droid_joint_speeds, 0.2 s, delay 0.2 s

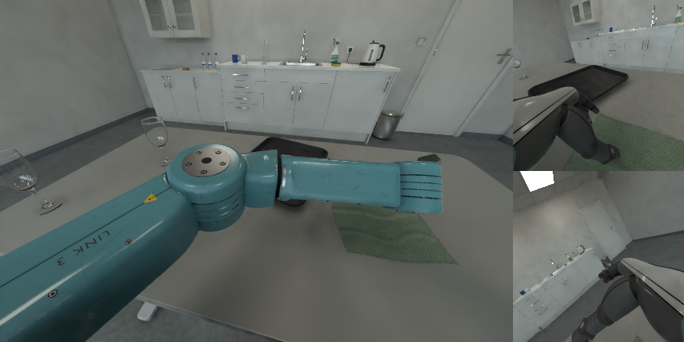R joints 94 40 -8 123 40 -102 107, 628 -281 355, 74 62 -27, 64 -77 0, 96, tips 15 -12 123, 21 106 124, 4 106 125. L joints 117 -18 -93 63 46 -94 144, 675 -143 38, 43 -34 -84, -62 -79 0, 49, tips 15 -3 124, 15 -90 125, 6 -44 75. Torso joints 47. Camera 288 20 356, 79 18 -59, 22 -97 0

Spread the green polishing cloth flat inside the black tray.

[0.02, 0.00, 0.00, -0.01, 0.01, -0.01, 0.00, 0.00, 0.000, 0.000, 0.000, 0.000, 0.000, 0.000, 0.000, 0.000, 0.000, -0.15, -0.03, 0.09, -0.06, -0.19, -0.02, -0.05, 0.49, 0.000, 0.000, 0.000, 0.000, 0.000, 0.000, 0.000, 0.000, 0.000, -0.005]
